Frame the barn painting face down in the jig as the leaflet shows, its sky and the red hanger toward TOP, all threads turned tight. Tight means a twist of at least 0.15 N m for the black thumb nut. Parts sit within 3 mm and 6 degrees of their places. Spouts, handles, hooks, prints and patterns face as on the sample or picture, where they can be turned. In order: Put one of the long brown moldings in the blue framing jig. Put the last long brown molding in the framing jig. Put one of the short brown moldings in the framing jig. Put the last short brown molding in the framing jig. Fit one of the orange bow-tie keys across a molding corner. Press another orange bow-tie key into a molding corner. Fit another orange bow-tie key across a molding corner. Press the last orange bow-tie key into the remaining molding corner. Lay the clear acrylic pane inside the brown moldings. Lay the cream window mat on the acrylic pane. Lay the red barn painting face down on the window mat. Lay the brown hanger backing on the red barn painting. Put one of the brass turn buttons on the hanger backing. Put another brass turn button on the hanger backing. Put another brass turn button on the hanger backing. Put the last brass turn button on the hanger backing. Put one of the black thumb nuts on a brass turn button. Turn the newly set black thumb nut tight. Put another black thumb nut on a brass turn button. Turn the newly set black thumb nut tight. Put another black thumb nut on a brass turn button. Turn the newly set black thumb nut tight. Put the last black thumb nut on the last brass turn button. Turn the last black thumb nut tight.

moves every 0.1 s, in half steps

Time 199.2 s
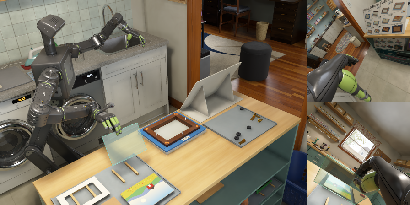C531 R447715551548564440541423451000t515537623i523551625m506550624r490542556l478541551e362679541 L460684763500600500400500496096t515512623i521394624m504394625r487393622l472396602e387684795

R576474586498496500500e613522531
R576474588498496500500e613518541
R576478588498496500500e609516549
R578482586e606516559
R576488586498496500500e598512565
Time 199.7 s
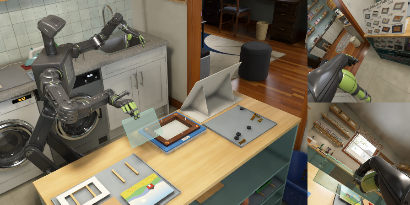C531 R468709574550563441543423453000t515537623i523550625m506550624r490543556l478542551e391684552 L460684763500600500400500496096t515512623i521394624m504394625r487393622l472396602e387684795

R578492588498496500500e592510572
R578494586498496500500e586508580
R578496586498496500500
R576500586
R576506586498496500500
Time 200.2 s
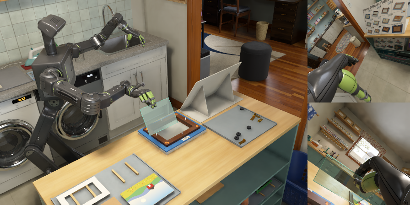C531 R488709596550563441545422456000t515537623i523550625m506550624r490543556l478542551e413687573 L460684763500600500400500496096t515512623i521394624m504394625r487393622l472396602e387684795

R574512582e555508595
R564532570498496500500
R549550555
R525556527t500511497m500492496
R506546506
